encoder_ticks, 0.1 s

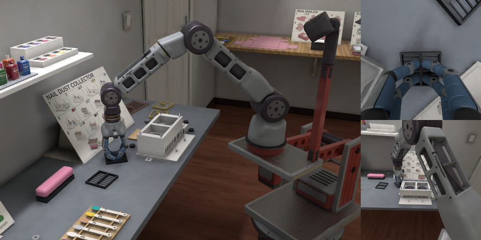R joints 24 42 85 0 53 -4, 899 -259 797, 0 1 -100, 94 -35 0, 2, tips 18 -9 146, 18 9 146, -18 9 146, -18 -9 146. Torso joints 276. Base. Camera 1489 954 1530, -55 -73 -40, -80 60 0
2322,2528,3016,2053,2649,2001,2,18,-9,146,18,9,146,-18,9,146,-18,-9,146,276,0,0,2048

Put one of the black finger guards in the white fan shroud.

2322,2505,3009,2051,2680,1996,0,18,-5,145,18,5,145,-18,5,145,-18,-5,145,276,0,0,2048
